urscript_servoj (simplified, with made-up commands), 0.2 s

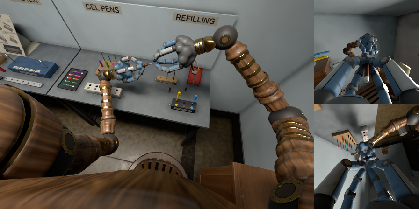R joints 40 57 -71 119 92 -64 -55, 566 113 342, -5 87 -49, -52 40 76, 18, tips 0 -19 179, 19 0 179, 0 19 178, -19 0 179. L joints 34 9 -11 97 125 -101 154, 560 202 292, 1 -89 46, 64 36 68, 6, tips 0 14 178, 13 0 179, 0 -12 179, -14 1 178. Torso joints 365. Camera 100 14 772, 47 10 -87, 22 -98 0
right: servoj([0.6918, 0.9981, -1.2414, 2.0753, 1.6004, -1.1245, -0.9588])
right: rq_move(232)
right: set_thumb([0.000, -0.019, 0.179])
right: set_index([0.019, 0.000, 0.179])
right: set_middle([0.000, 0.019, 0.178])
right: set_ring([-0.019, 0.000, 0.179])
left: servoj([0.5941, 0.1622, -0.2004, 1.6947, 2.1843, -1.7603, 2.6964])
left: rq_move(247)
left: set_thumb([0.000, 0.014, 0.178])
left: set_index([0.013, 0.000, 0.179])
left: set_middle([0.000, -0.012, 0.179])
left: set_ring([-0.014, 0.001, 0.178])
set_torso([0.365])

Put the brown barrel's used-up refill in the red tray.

right: servoj([0.6728, 0.9833, -1.2531, 2.0703, 1.5704, -1.1079, -0.9590])
right: set_index([0.020, 0.000, 0.178])
right: set_middle([0.000, 0.018, 0.178])
left: rq_move(255)
left: set_thumb([-0.001, 0.006, 0.174])
left: set_index([0.003, 0.000, 0.173])
left: set_middle([-0.001, -0.001, 0.173])
left: set_ring([-0.003, 0.001, 0.172])
